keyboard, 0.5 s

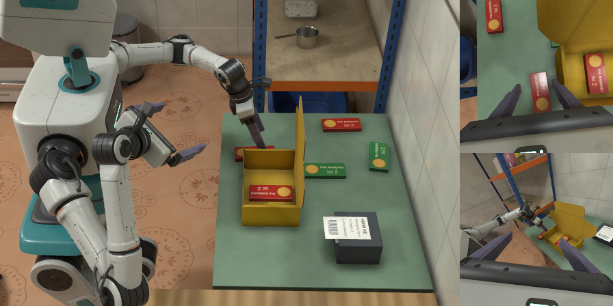R -129 872 1097, 43 43 79, 69 41 -60, 128. L 79 1178 1428, 34 94 1, 3 0 -100, 84. Base. Camera 2083, -1 66 76, 100 1 0

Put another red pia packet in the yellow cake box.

L> d4 f20 w6 k1 q1
